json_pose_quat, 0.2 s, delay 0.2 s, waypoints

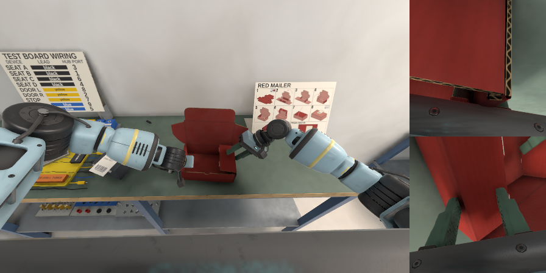R 485 -136 94, 6 65 -76, 7 76 65, 44. L 498 87 20, 52 -5 -86, 8 100 0, 10. Base. Head -1 45. Camera 101 -2 588, 71 -2 -70, -2 -100 0
{"right": {"position": [0.485, -0.136, 0.094], "rotation": [0.018, 0.043, 0.937, 0.347], "gripper": 0.044}, "left": {"position": [0.498, 0.087, 0.020], "rotation": [0.268, 0.039, 0.962, -0.012], "gripper": 0.010}, "base": [0.000, 0.000, 0.000], "head": [-0.022, 0.784]}

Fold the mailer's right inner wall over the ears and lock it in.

{"right": {"position": [0.485, -0.128, 0.079], "rotation": [0.065, 0.055, 0.968, 0.237], "gripper": 0.045}, "left": {"position": [0.500, 0.087, 0.011], "rotation": [0.278, 0.040, 0.960, -0.015], "gripper": 0.009}, "head": [-0.024, 0.784]}
